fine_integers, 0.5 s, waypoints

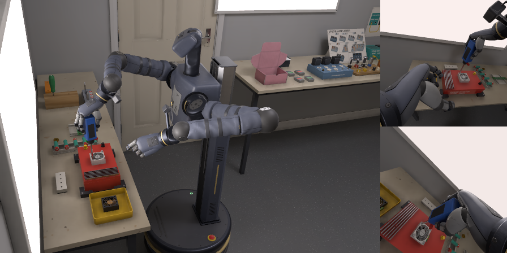R 545 184 251, 5 0 -100, 97 23 5, 36, tips 15 17 124, 21 67 126, 3 69 127, -12 54 119, -28 60 109. L 362 319 236, 18 -70 -69, -97 -26 0, 50, tips 15 -2 124, 15 -91 125, 6 -43 74, -10 -40 66, -21 -39 60. Camera 574 1500 1041, -29 -81 -51, -95 30 7
54453,18431,25087,19162,24322,492,3596,1530,1672,12406,2062,6679,12608,338,6858,12671,-1185,5396,11945,-2755,6026,10905,36235,31901,23586,19998,-15331,8455,5025,1511,-222,12424,1475,-9148,12499,605,-4346,7401,-963,-4019,6592,-2137,-3914,5968

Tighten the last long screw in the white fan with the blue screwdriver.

54270,18501,26610,17177,25790,452,2069,1941,5785,11000,1987,4119,11687,413,5272,12057,-1187,5626,12103,-2753,6022,10907,36018,31836,23668,20005,-15347,8473,4993,1504,-211,12423,1475,-9087,12525,607,-4314,7424,-965,-4021,6594,-2118,-3915,5980
